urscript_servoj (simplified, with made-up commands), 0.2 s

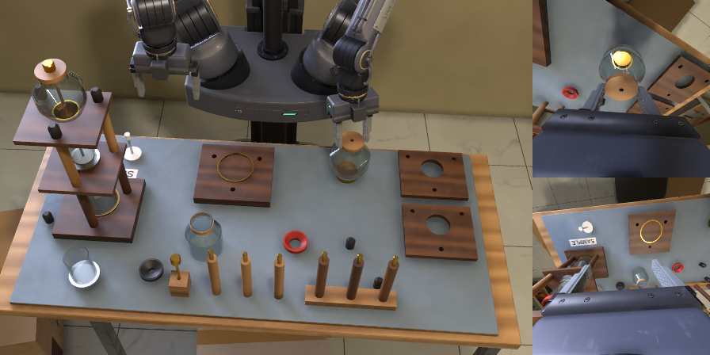R joints -25 5 -8 98 -19 84 20, 379 -200 318, 0 0 -100, 0 100 0, 110. L joints -18 4 -7 133 -44 41 63, 347 216 156, 25 10 -96, -35 94 0, 58. Torso joints 504. Base. Camera 1317 86 1280, -60 -5 -80, -7 100 0
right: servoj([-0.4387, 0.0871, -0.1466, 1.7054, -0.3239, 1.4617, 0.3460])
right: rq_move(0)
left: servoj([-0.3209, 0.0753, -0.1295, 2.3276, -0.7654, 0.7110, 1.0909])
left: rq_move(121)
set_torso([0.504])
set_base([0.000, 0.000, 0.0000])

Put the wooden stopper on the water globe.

right: servoj([-0.4390, 0.0875, -0.1463, 1.7034, -0.3237, 1.4634, 0.3460])
left: servoj([-0.3117, 0.0781, -0.1358, 2.3329, -0.7636, 0.6921, 1.0819])
left: rq_move(93)
set_base([0.000, 0.000, 0.0001])
